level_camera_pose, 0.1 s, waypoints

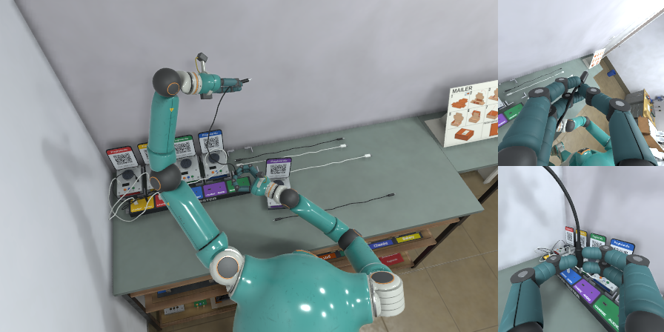R -67 1110 784, -87 2 50, 50 -5 87, 5, tips 0 -13 130, 12 9 130, -12 9 131. L -42 692 813, 73 46 50, 68 -58 -45, 0, tips 0 4 145, 12 -9 147, -12 -1 145. Base. Camera 1388, -1 80 59, 100 1 0
R483778446413502550550495587005t500500500i500500500m500500500 L489673453573546550568442455000t500500500i500500500m500500500 B500500500

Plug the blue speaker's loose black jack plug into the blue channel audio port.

R486781450417516553549476584000t500504498i500496498m500496498 L484708463554569548581475446000t500481489i500517492m500512494
